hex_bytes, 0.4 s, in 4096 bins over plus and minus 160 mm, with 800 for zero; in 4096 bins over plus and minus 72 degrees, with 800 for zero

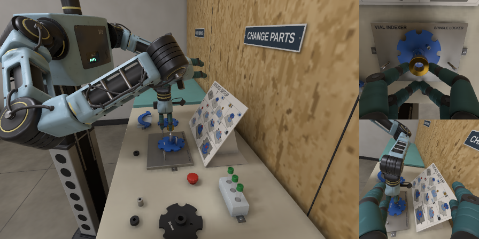R 8 131 590, 15 36 92, 96 -27 -5, 112, tips 19 -66 131, 19 66 131, -19 66 131, -19 -66 131. L -68 398 748, 0 100 1, 13 1 -99, 27, tips 19 21 130, 19 -23 131, -19 -6 129, -19 6 129. Base. Camera 1378, -1 44 90, 100 1 0

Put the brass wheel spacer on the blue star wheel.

80080080080080080000080080080080080080080080080080080080080F8018B9800800800E29800800800800800800800800800800800800800800800
